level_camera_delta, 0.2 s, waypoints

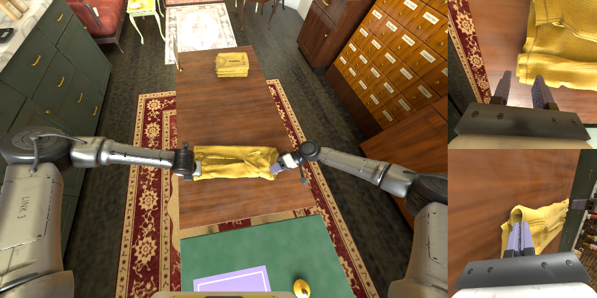R 232 668 218, -72 65 -24, -61 -76 -21, 2. L -139 650 197, 0 100 8, 100 0 2, 40. Base. Head 0 64. Camera 695, 0 90 44, 100 0 0

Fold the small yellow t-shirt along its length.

R500500500500499500498 L499528500500500500500 B500500500 E496499
